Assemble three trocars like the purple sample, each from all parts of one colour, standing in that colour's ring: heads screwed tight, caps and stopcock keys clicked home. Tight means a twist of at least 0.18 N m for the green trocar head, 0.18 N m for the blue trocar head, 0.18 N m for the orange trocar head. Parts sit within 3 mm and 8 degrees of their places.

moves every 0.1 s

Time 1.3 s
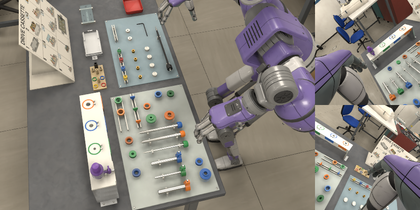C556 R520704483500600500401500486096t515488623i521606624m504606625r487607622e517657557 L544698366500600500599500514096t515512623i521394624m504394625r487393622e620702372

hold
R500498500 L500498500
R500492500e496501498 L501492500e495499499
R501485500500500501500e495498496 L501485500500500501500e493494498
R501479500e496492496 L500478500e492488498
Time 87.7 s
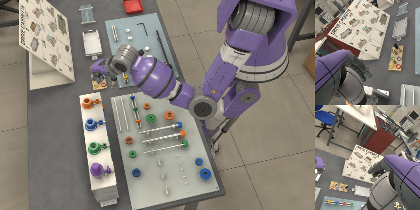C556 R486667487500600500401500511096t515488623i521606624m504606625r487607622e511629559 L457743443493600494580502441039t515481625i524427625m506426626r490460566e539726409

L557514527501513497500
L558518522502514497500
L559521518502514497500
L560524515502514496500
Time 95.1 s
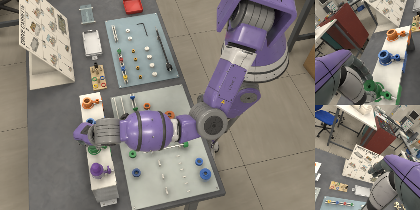C556 R486667487500600500401500511096t515488623i521606624m504606625r487607622e511629559 L448748381500600500585500448024t515473625i524435625m507434626r489458557e538709380

hold
hold
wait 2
Lt500496499i500501499m500503499
Lt500499500i500501500m500501500
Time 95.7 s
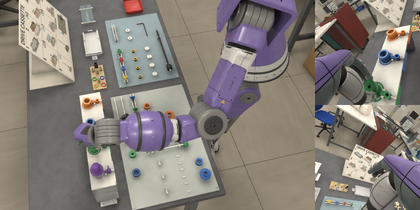C556 R486667487500600500401500511096t515488623i521606624m504606625r487607622e511629559 L448748381500600500585500448024t515473625i524435625m507434626r489458557e538709380

Lt500501500i500499500m500499500
Lt500501500i500498500m500498500
Lt500502500i500497500m500497500
Lt500503500i500497500m500497500
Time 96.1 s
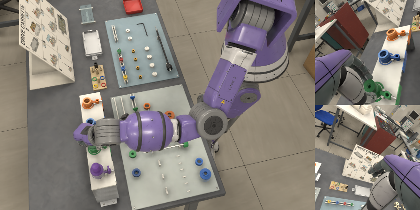C556 R486667487500600500401500511096t515488623i521606624m504606625r487607622e511629559 L448748381500600500585500448029t515476625i524432625m507431626r489458557e538709380

Lt500506500i500494500m500494500r500501503
Lr500501505
Lr501502506
Lt500501499r501501505
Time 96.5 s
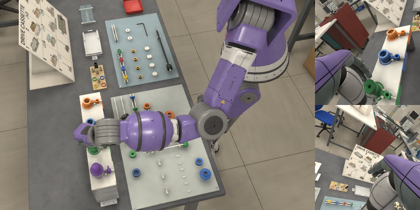C556 R486667487500600500401500511096t515488623i521606624m504606625r487607622e511629559 L448748381500600500585500448039t515481625i524427625m507426626r490460563e538709380

Lr500500504
hold
L503494502r500500501
L508483506
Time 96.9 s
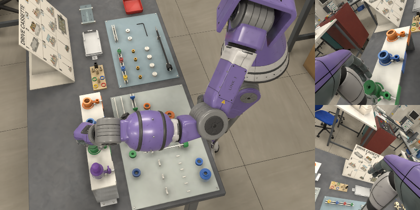C556 R486667487500600500401500511096t515488623i521606624m504606625r487607622e511629559 L449747381500600500585500448039t515481624i524427625m507426626r490460566e539709379

L520479516500501500500
L535484528500504500500
L545498537500507500500
L548511540500510499500
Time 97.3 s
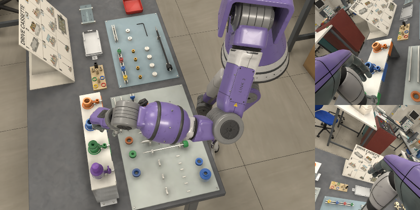C556 R486667487500600500401500511096t515488623i521606624m504606625r487607622e511629559 L463742393499600500582500443040t515481624i524427625m507426626r490460566e550712377

L540529535500511499500e535517510
L528546526501511499500e526517515
L517557518501510499500e516516516
L510562511500509500500e508513516
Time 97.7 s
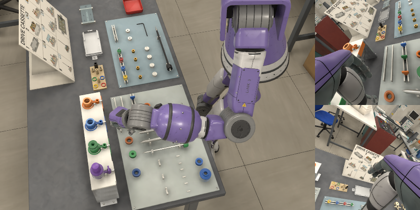C556 R486667487500600500401500511096t515488623i521606624m504606625r487607622e511629559 L473758402500600500574500432040t515481624i524427625m507426626r490460566e561718382

L506558507500507500500
L502543503
L501527501
L500512500
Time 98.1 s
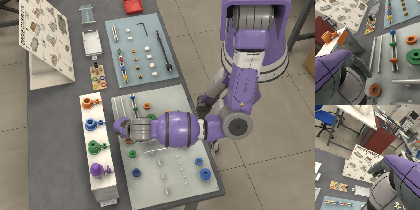C556 R486667487500600500401500511096t515488623i521606624m504606625r487607622e511629559 L474776404500600500569500428040t515481624i524427625m507426626r490460566e562721387

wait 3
L500500500
hold
hold
L500506500
L500512500
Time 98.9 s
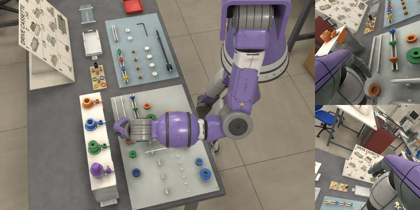C556 R486667487500600500401500511096t515488623i521606624m504606625r487607622e511629559 L474778404500600500569500428040t515481624i524427625m507426626r490460566e562722387

L500515500
L500514500
L500509501
hold
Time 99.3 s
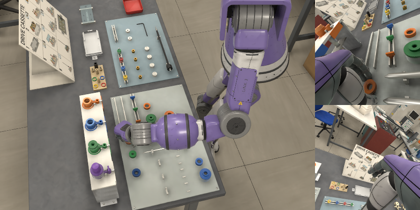C556 R486667487500600500401500511096t515488623i521606624m504606625r487607622e511629559 L474783404500600500569500428039t515481624i524427625m507427626r490460566e561723389

L501501500
hold
hold
Lt500496500i500504500m500506499
Lt500496501m500506500
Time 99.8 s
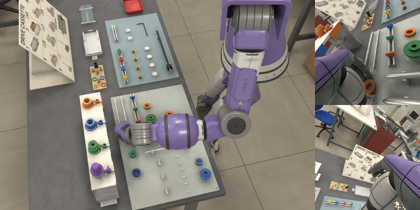C556 R486667487500600500401500511096t515488623i521606624m504606625r487607622e511629559 L474783404500600500569500428035t515479624i524429625m507429625r490460566e561723389

Li500504500
Lt500496500i500505500m500505500
Lt500495500m500505500
Lt500495500i500505500m500505500
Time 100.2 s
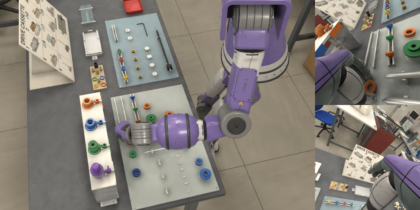C556 R486667487500600500401500511096t515488623i521606624m504606625r487607622e511629559 L475783404500600500569500428027t515476625i524434625m507435626r490460566e561723389

Lt500495500i500505500m500505500
Lt500499500i500505500m500501500
Lt500495499i499501500m500502499
Lt500490498i499502499m500503498r500500499
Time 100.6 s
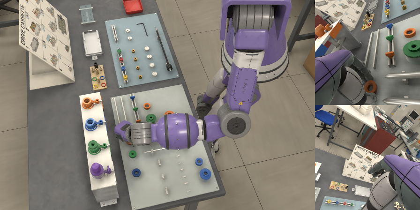C556 R486667487500600500401500511096t515488623i521606624m504606625r487607622e511629559 L475783404500600500569500428025t515476625i524436626m507437626r490460566e561723389

Lt501486497i499503499m499505498r500500497
hold
L499495500i499505498m500505498r500500497
L499486500r500500497
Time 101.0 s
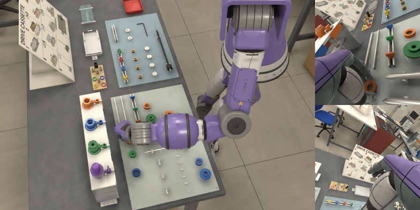C556 R486667487500600500401500511096t515488623i521606624m504606625r487607622e511629559 L475783404500600500569500428023t515474625i524436626m506437625r490460563e561723389

L498470502i499506498m500506498
L497455506500498500500r500500497
L493446513500495500500e497496494
L488443522500493500500m500505498r500499497e489499499
